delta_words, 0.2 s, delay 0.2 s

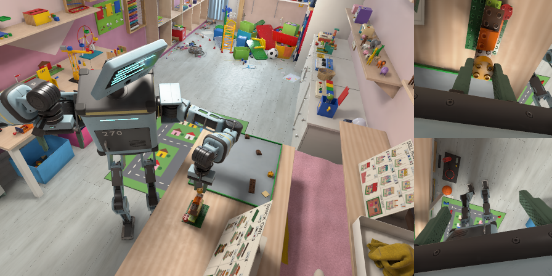R -468 656 673, 0 100 0, -98 0 -19, 110. L 40 923 719, 0 100 1, -94 0 33, 30. Base. Camera 1081, 5 65 76, 100 -8 0

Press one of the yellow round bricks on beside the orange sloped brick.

R right 0 L down 4 near 1 tipaway 0 close 30 B500500500
